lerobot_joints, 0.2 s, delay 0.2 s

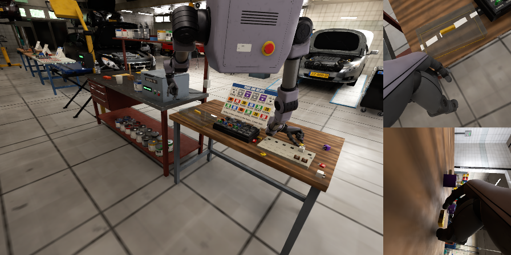R joints 3 16 34 -47 -76 78, 193 -592 10, -73 -36 -58, 34 -93 14, 26, tips 13 18 124, 23 74 126, 5 43 74, -11 40 66, -27 38 59. L joints 55 -1 32 6 -90 -46, 598 259 217, -46 34 -82, -51 65 56, 24, tips 15 -20 124, 23 -73 125, 5 -44 74, -11 -40 66, -27 -38 59. Torso joints 664. Base. Camera -719 311 631, 88 -15 -46, -15 -99 4
{"right_j1.pos": 3.3, "right_j2.pos": 16.0, "right_j3.pos": 34.5, "right_j4.pos": -47.4, "right_j5.pos": -75.6, "right_j6.pos": 77.7, "right_grip.pos": 27, "right_thumb_x.pos": 13.2, "right_thumb_y.pos": 17.7, "right_thumb_z.pos": 124.2, "right_index_x.pos": 22.9, "right_index_y.pos": 73.9, "right_index_z.pos": 125.7, "right_middle_x.pos": 5.0, "right_middle_y.pos": 43.2, "right_middle_z.pos": 74.2, "right_ring_x.pos": -11.3, "right_ring_y.pos": 40.2, "right_ring_z.pos": 65.7, "right_little_x.pos": -27.1, "right_little_y.pos": 37.9, "right_little_z.pos": 59.2, "left_j1.pos": 54.8, "left_j2.pos": -1.4, "left_j3.pos": 31.9, "left_j4.pos": 5.9, "left_j5.pos": -90.1, "left_j6.pos": -45.6, "left_grip.pos": 25, "left_thumb_x.pos": 14.5, "left_thumb_y.pos": -19.7, "left_thumb_z.pos": 124.0, "left_index_x.pos": 22.8, "left_index_y.pos": -72.7, "left_index_z.pos": 125.2, "left_middle_x.pos": 5.0, "left_middle_y.pos": -43.7, "left_middle_z.pos": 73.8, "left_ring_x.pos": -11.3, "left_ring_y.pos": -40.1, "left_ring_z.pos": 66.3, "left_little_x.pos": -27.1, "left_little_y.pos": -37.7, "left_little_z.pos": 59.5, "t1.pos": 664.1, "forward.pos": 0.0, "left.pos": 0.0, "turn_left.pos": 0.0}

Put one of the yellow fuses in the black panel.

{"right_j1.pos": 3.5, "right_j2.pos": 15.9, "right_j3.pos": 33.8, "right_j4.pos": -47.5, "right_j5.pos": -75.1, "right_j6.pos": 78.2, "right_grip.pos": 9, "right_thumb_x.pos": 15.2, "right_thumb_y.pos": 30.5, "right_thumb_z.pos": 124.2, "right_index_x.pos": 21.8, "right_index_y.pos": 62.0, "right_index_z.pos": 125.8, "right_middle_x.pos": 5.0, "right_middle_y.pos": 43.2, "right_middle_z.pos": 74.3, "right_ring_x.pos": -11.4, "right_ring_y.pos": 40.4, "right_ring_z.pos": 65.3, "right_little_x.pos": -27.4, "right_little_y.pos": 37.7, "right_little_z.pos": 58.8, "left_j1.pos": 54.6, "left_j2.pos": -1.3, "left_j3.pos": 32.3, "left_j4.pos": 5.9, "left_j5.pos": -90.4, "left_j6.pos": -45.6, "left_grip.pos": 25, "left_thumb_x.pos": 14.4, "left_thumb_y.pos": -19.5, "left_thumb_z.pos": 124.0, "left_index_x.pos": 22.6, "left_index_y.pos": -72.8, "left_index_z.pos": 125.2, "left_middle_x.pos": 5.0, "left_middle_y.pos": -43.5, "left_middle_z.pos": 74.5, "left_ring_x.pos": -11.3, "left_ring_y.pos": -39.9, "left_ring_z.pos": 66.8, "left_little_x.pos": -27.0, "left_little_y.pos": -37.7, "left_little_z.pos": 58.8, "t1.pos": 663.9, "forward.pos": -0.1, "left.pos": 0.0, "turn_left.pos": 0.0}
